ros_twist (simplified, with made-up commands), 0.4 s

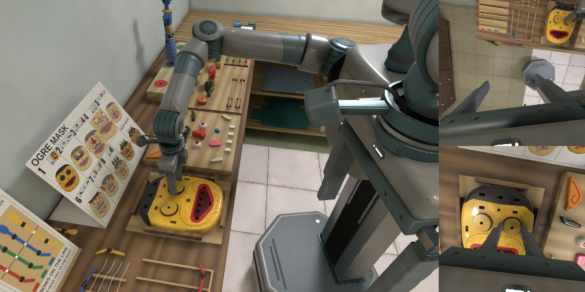R 626 -31 32, 0 0 -100, -26 -97 0, 51. L 376 435 468, 0 0 -100, 0 -100 0, 128. Base. Camera 564 604 795, -9 -73 -68, -99 11 2

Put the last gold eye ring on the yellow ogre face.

right_twist: {linear: {x: 0.000, y: 0.000, z: -0.008}, angular: {x: 0.00, y: 0.00, z: 0.00}}
right_gripper: {position: 0.041}
left_twist: {linear: {x: 0.000, y: 0.000, z: 0.000}, angular: {x: 0.00, y: 0.00, z: 0.00}}
left_gripper: {position: 0.128}
cmd_vel: {linear: {x: 0.000, y: 0.000}, angular: {z: 0.000}}
